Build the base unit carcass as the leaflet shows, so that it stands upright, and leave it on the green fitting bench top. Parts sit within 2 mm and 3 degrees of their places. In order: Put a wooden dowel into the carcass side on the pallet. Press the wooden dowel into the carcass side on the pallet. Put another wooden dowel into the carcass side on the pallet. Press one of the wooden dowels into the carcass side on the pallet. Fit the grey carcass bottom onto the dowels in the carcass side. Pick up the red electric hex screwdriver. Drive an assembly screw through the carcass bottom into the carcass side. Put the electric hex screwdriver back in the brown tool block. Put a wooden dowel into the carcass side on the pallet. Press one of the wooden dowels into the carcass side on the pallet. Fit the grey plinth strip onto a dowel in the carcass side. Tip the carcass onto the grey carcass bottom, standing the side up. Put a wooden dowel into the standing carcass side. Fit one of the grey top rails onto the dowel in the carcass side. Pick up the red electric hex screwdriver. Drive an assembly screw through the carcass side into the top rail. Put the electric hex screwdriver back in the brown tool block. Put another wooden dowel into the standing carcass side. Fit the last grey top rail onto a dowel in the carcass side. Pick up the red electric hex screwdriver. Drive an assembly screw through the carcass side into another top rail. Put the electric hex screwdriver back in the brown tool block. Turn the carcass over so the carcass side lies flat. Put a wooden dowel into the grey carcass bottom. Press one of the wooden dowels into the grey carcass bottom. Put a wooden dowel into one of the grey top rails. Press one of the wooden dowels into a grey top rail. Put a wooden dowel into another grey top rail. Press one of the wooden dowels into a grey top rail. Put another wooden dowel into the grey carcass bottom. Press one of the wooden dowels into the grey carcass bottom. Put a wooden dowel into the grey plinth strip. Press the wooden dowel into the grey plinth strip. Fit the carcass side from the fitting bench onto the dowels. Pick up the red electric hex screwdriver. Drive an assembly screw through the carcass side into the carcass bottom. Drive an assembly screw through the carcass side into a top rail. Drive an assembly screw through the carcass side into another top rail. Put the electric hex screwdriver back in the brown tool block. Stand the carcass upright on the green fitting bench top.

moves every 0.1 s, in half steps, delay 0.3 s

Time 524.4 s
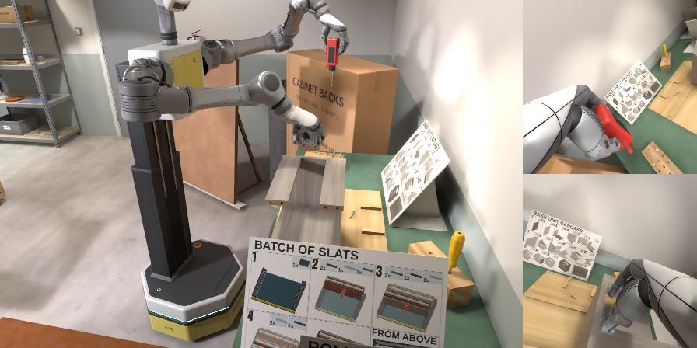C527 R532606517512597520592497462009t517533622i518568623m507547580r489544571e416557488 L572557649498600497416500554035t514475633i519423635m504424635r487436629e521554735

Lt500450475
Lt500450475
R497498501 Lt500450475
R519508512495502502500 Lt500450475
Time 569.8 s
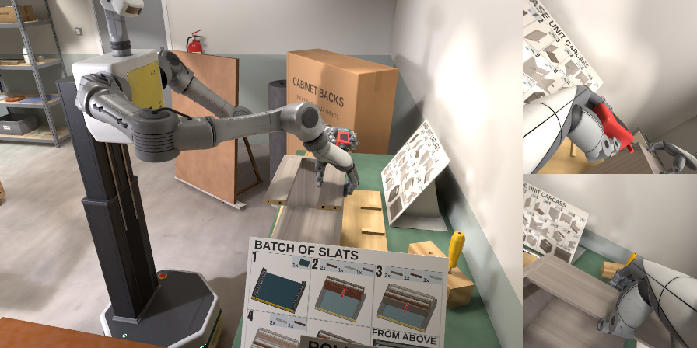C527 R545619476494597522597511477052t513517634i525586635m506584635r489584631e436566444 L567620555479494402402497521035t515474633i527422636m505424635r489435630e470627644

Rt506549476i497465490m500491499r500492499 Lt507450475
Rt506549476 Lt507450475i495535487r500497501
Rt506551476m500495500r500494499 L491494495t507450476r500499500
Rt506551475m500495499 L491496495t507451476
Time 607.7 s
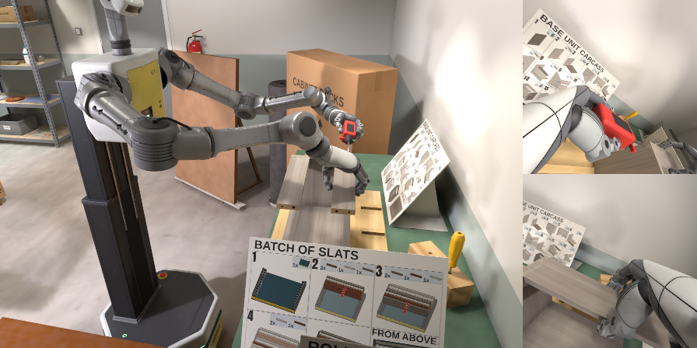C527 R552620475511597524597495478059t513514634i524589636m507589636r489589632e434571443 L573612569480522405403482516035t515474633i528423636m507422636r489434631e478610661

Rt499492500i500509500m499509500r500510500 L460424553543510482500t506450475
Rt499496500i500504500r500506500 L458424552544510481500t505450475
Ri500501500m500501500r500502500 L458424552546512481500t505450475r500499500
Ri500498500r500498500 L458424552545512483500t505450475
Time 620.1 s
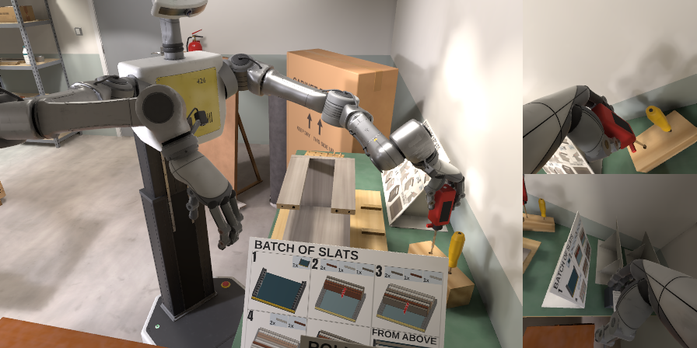C527 R472594395489598514577517438079t511503634i524599636m507598636r489600632e369546417 L615627461503600509402505482035t515474633i528423636m508422636r489432631e558582538

L499496504t500450476r500496502
Lt500450475
Lt500450475r500501500
Lt500450475r500499500
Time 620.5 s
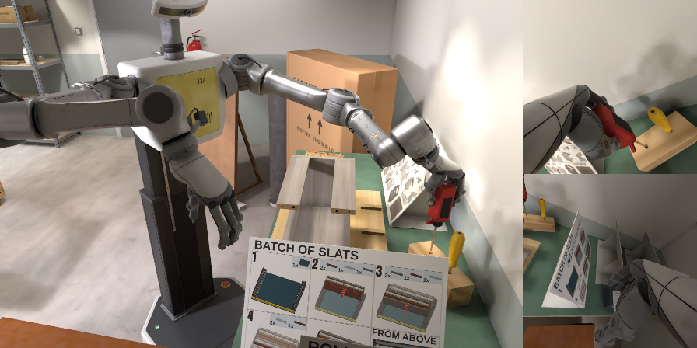C527 R472594395489598513577517438079t511503634i524599636m507598636r489600632e369546417 L614626461503600509402504482035t515474633i528423636m508422636r489435630e558582537

L497500503t500450476i494532488
L497506503499500497500t500450476
L497508503t500450476r500502499
L498506506t500450476r500504499
L498506506t500450476
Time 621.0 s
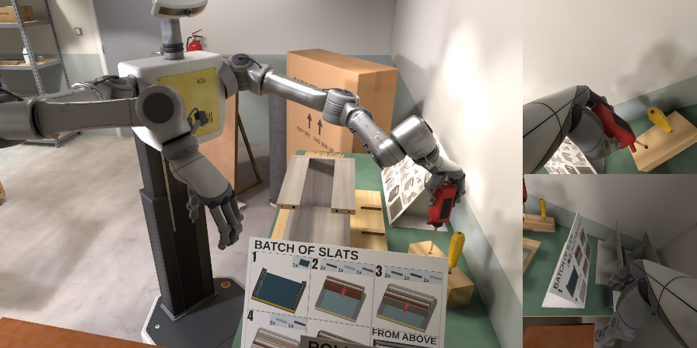C527 R472594395489598513577517438079t511503634i524599636m507598636r489600632e369546417 L614627461503600509402505482035t515474633i529423636m508422636r489433631e558582537

L499506504t500450476r500500501
L497506503t500450476r500495502
L497506503t500450476
L499506504t500450476
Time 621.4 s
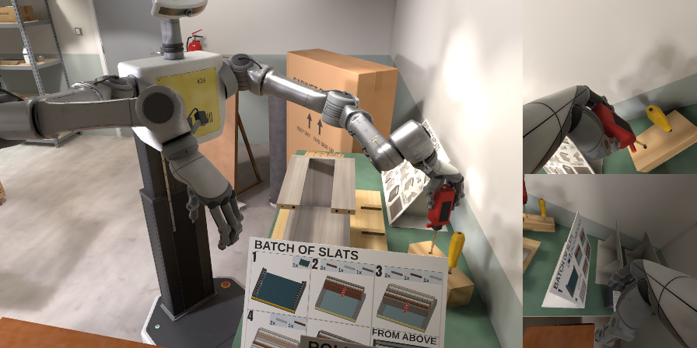C527 R472594395489598513577517438079t511503634i524599636m507598636r489600632e369546417 L614629461504600509402505482035t515474633i529423636m509422636r489436630e558584538

L499506504t500450476r500499500
L499504504t500450476r500501499
Lt500450475r500502499
Lt500450475r500503499
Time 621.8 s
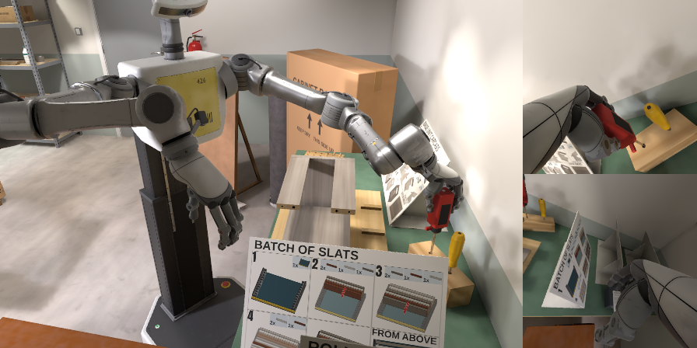C527 R472594395489598514577517438079t511503634i524599636m507598636r489600632e369546417 L614631461504600509402505482035t515474633i529423636m509422636r489431632e557585538

Lt500450476r500504499
Lt500450476r500501499
L499512504t500450475r500498501
L499534504t500450475
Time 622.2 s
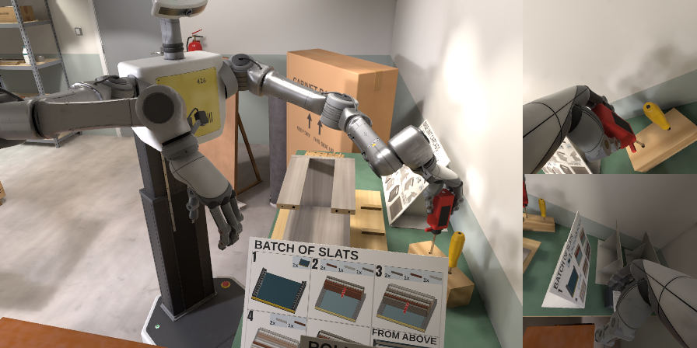C527 R472594395489598514577517438079t511503634i524599636m507598636r489600632e369546417 L614632461504600509402505482035t515474633i529423636m509422636r489434630e557585538

L497544503t500450475r500501500
L499538504t500450475r500499500
L499526504t500450475r500498500
L496518505t500450475r500498500
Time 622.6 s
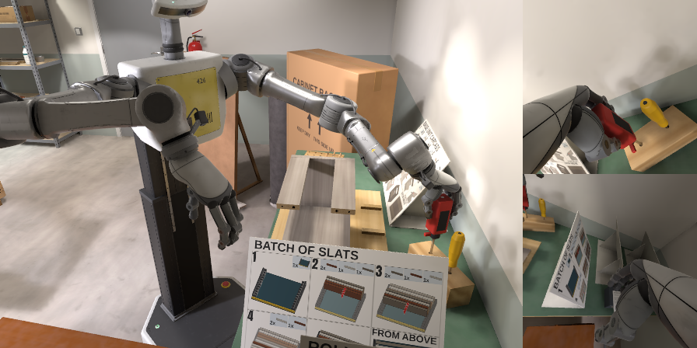C527 R472594395489598513577517438079t511503634i524599636m507598636r489600632e369546417 L614639461504600509402505482035t515474633i529423636m509422636r489433631e556588537

L498510506t500450475r500503499
Lt500450475r500506498
Lt500450475
Lt500450475r500499501
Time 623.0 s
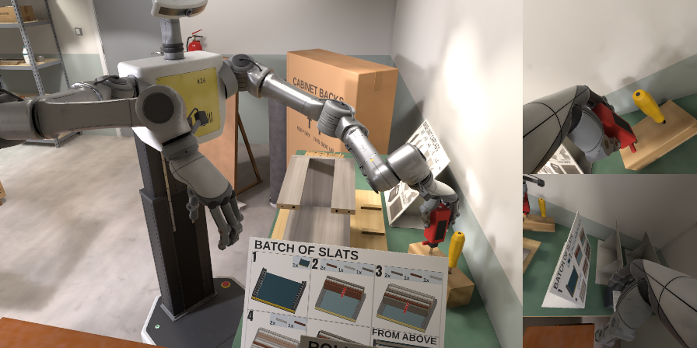C527 R472594395489598513577517438079t511503634i524599636m507598636r489600632e369546417 L614644461504600509402505482035t515474633i529423636m509422636r488433631e555591537

L497498503t501454480i493529489m499517494r500495502
Lt498478494i496514497m499508498r500498501
Lt500501500i501500500m499500500r500502499
Li502500500m500499500
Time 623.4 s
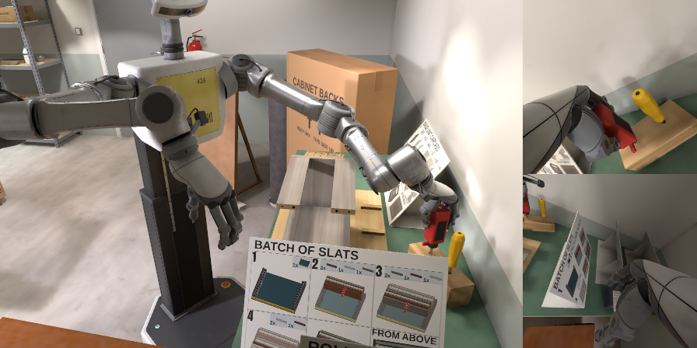C527 R472594395489598514577517438079t511503634i524599636m507598636r489600632e369546417 L614644461504600509402505482035t515474633i529423636m509422636r488435631e555591537

L499498504i501499500m500499500r500501499
Lt500499500m500499500r500499500
Lt500500499i500498500m500498500r500497500
Lt499504499i500495499m500495499r500492500
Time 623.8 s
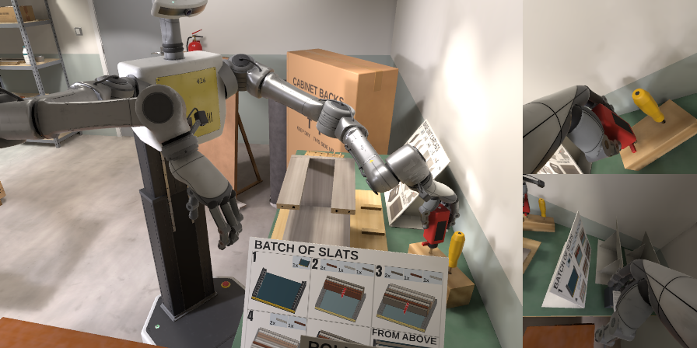C527 R472594395489598513577517438079t511503634i524599636m507598636r489600632e369546417 L614644461504600509402505482040t514477634i529421636m509420636r489436630e555591537

Lt499508500i498493499m499493499r500486501
Lt498509500i497492499m499492499r500481501
Lt498509501i497492500m498491500r500483501
Lt499508501i498493500m499491500r500485501
Lm499495500
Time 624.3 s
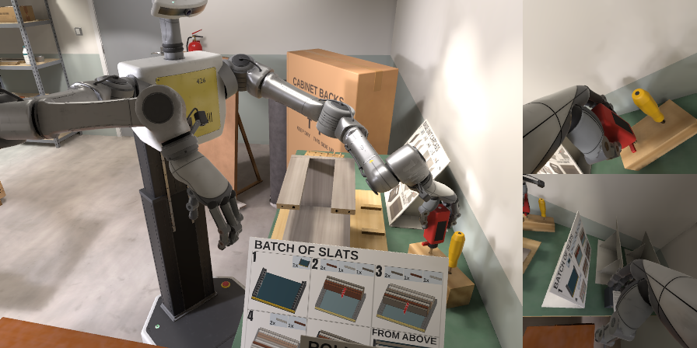C527 R472594395489598514577517438079t511503634i524599636m507598636r489600632e369546417 L614644461504600509402505482051t513482633i528415635m508414636r488425630e555591537

Lt500502500i499498500m500499500
Lm500502500
hold
hold
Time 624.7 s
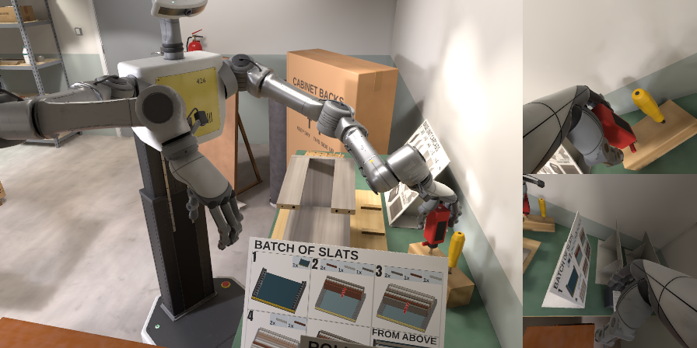C527 R472594395489598514577517438079t511503634i524599636m507598636r489600632e369546417 L614644461504600509402505482069t512491634i525407635m507405635r488407632e555591537

R499494504t500502500i500499500m500498500r499499500 L499470504
R499490504t501506500i500496500m500494500r499496500 L499442504e508468495
Rt501509500i500492500m500491500r500492500 L499428504e510458495
Rt502511500i500490500m500490500r500490500 L498426506
Rt502511500i500490499m500489499r500489500 L492424510501506503500
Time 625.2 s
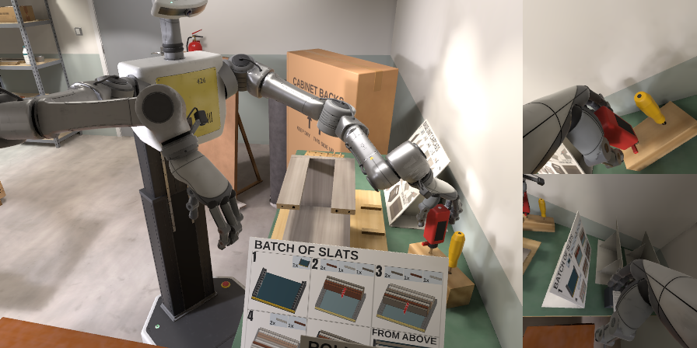C527 R472593395489598514577517438076t511505634i524598636m507596636r488599632e369545417 L614638461504600509402506482068t512491634i525407635m507407636r488407632e556588537

Rt502510500i500490499m500489499r500489500 L487426516500514504500
Rt501507500i500494500m500495500r500494500 L474428529499528508500
Rt500502500i500496500m500496500r500495500 L463432541500540511500
Rt500502500i500496500r500496499 L458434548500546511500
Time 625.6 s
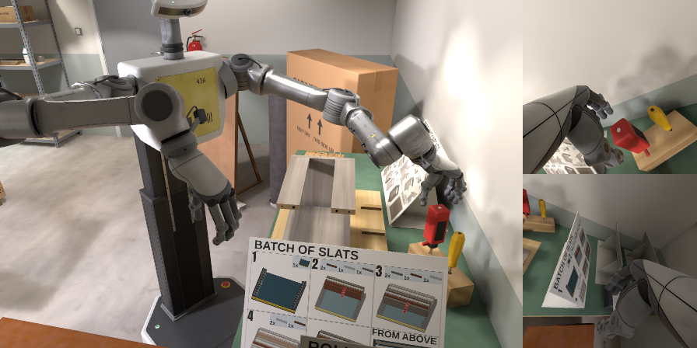C527 R472593395489598514577517438049t513518634i524585635m507583635r489586632e369545417 L613622462503600509401505487068t512491634i525407635m507407636r488407632e561581541

R500496504t500508498i500495499m500496499 L456432547499548513500e532470577
Rt500499500i501500500m500499500r500498500 L455432545501548513500
Rt500501500i500500501 L455432545501548513500
Rt500512498i500493499m500497499 L453432544501548513500
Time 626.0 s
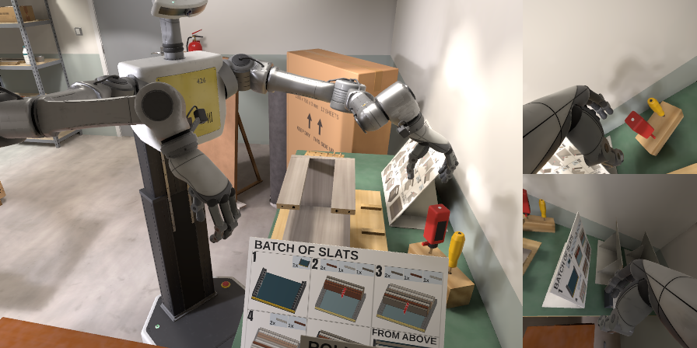C527 R472593396489598514577517438040t514523634i524579635m507579635r489580631e369545417 L604607471500600508402498520068t512491634i525407635m507407636r488407632e569576560

Rt500499500i500499500m500501500 L455432545501548513500
Rt499497501 L455432545499548513500
L455432545499548514500
L456434543501546513500
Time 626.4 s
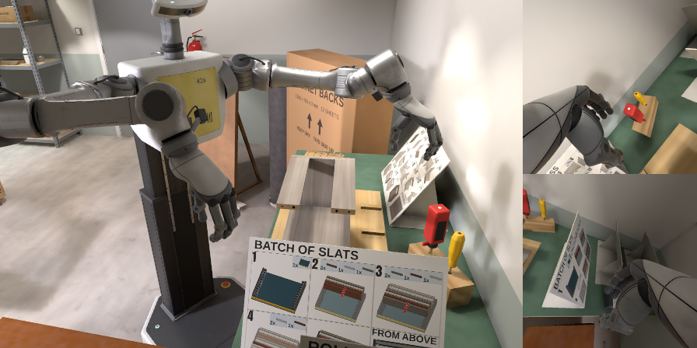C527 R472593395489598514577517438029t515531633i525575634m507576634r489579632e369545417 L593592480495599510416490554068t512491634i525407635m507407636r488407632e573569574

L460438538500542511500
L469454529500532511500
L479468520501522509500
L490484509500510504500
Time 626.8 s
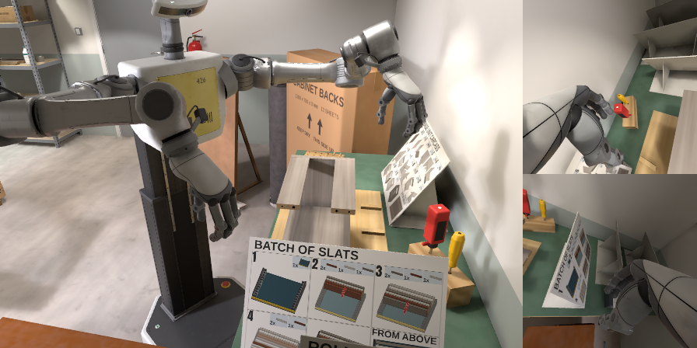C527 R472593396489598513577517438040t514523634i525579635m507579635r489579632e369545417 L584578489491599512440485579068t512491634i525407635m507407636r488407632e574563584

hold
hold
hold
hold
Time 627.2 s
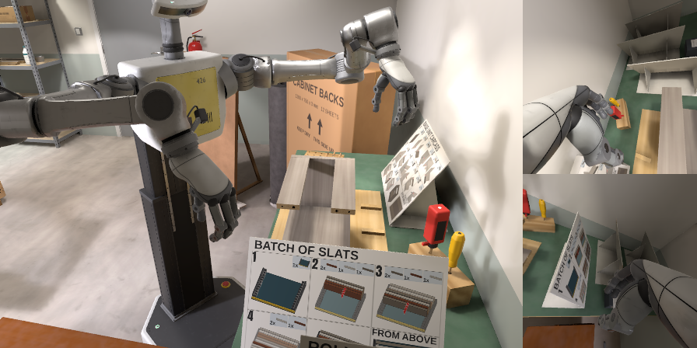C527 R472593396489598513577517438040t514523634i525579635m507579635r489579632e369545417 L581574491489599513449483584068t512491634i525407635m507407636r488407632e574561586

hold
R499498502
L497500501
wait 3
B498499503
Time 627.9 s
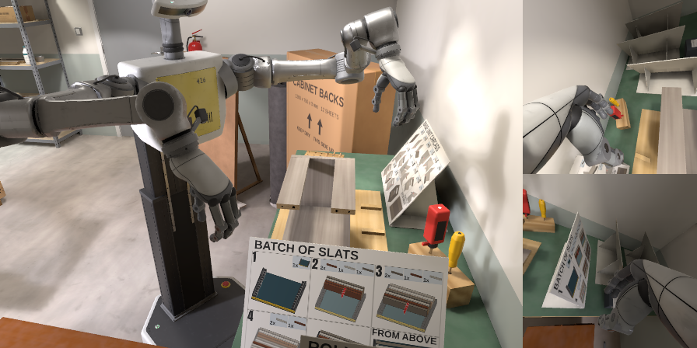C527 R472593395489598513577517438040t514523634i525579635m507579635r489579632e369545417 L581575491489598513449483584068t512491634i525407635m507407636r488407632e574561586

B493498512
B485495525
B478492538
R494494510 B472490549
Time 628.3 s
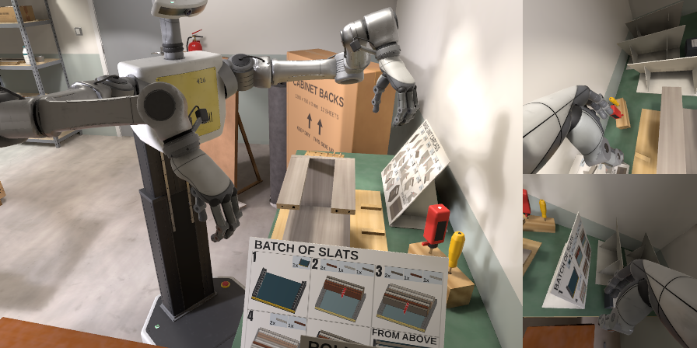C527 R474593396488598514578518440040t514523634i525579635m507579635r489579632e370545417 L582575494488598513447482583068t512491634i525407635m507407636r488407632e573561589

B466488558
B461486566
B459485571
B458484574
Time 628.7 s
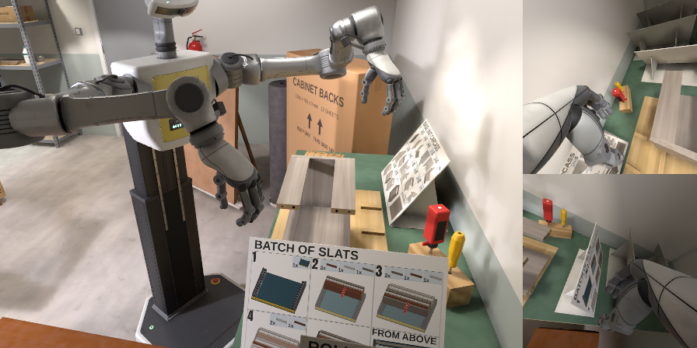C527 R486593413487598511586517452040t514523634i525579635m507579635r489579632e380545417 L578575525487598511436483575068t512491634i525407635m507407636r488407632e556561617

B458483574
B459484572
B462486566
B466488559
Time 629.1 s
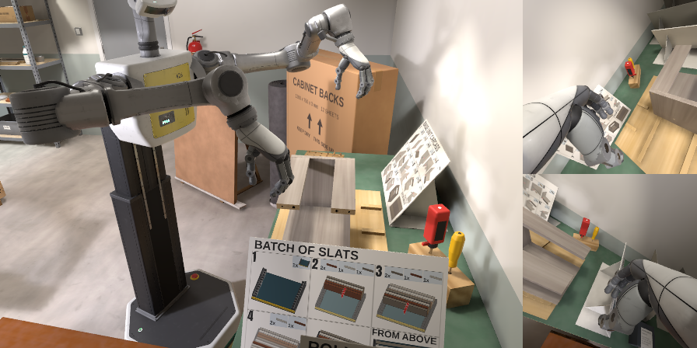C527 R501593440484598508594517472040t514523634i525579635m507579635r489579632e397545421 L566575570484598508421483559068t512491634i525407635m507407636r488407632e523561654

B471490550
B478492538
B485495526
B493498512
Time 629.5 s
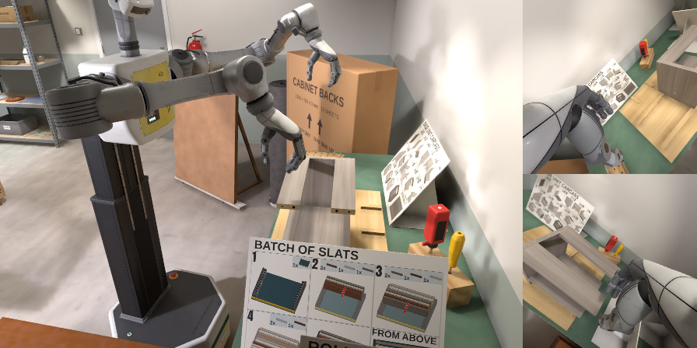C527 R507593465483598505598517489040t514523634i525579635m507579635r489579632e410546427 L548574604483599505411483543068t512491634i525407635m507407636r488407632e491561679

hold
hold
hold
hold
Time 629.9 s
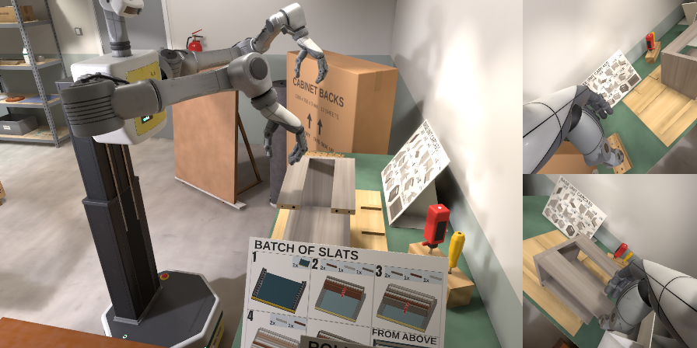C527 R509593471483598504598517494040t514523634i525579635m507579635r489579632e413546429 L542575612483598504409483539068t512491634i525407635m507407636r488407632e482561684

hold
hold
hold
hold
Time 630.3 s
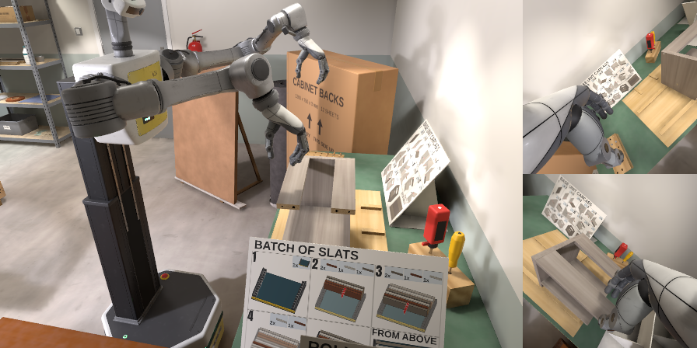C527 R509593471483598504598517494040t514523634i525579635m507579635r489579632e412545428 L542575612483598504409483539068t512491634i525407635m507407636r488407632e482561685

R494508500499502487500
R484514498496504473500
R475520497494504461500
R473526498493506452500
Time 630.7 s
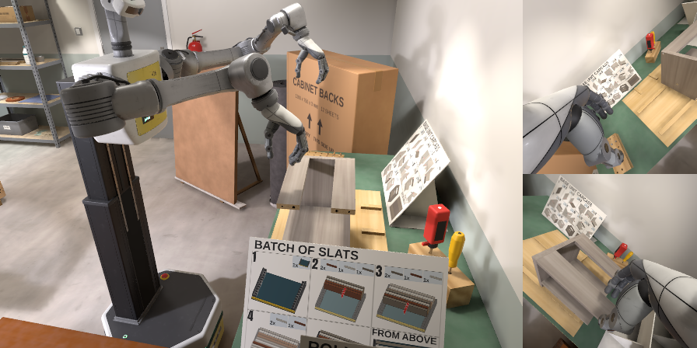C527 R509594471487599504599514493040t514523634i525579635m507579635r489579632e410546428 L543575612483598504410483539068t512491634i525407635m507407636r488407632e482561684

R474530501494506450500
R476532501495504451500
R478534500494504450500
R478534500494506450500
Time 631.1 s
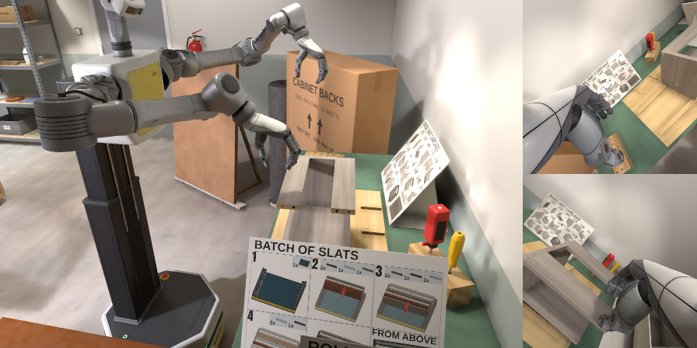C527 R505599470520598498597480489040t514523634i525579635m507579635r489579632e396553422 L542574612483598504409483539068t512491634i525407635m507407636r488407632e482561684

R476536501494504450500
R476536501494504450500
R477536500494506450500e469600509
R478538500494506450500
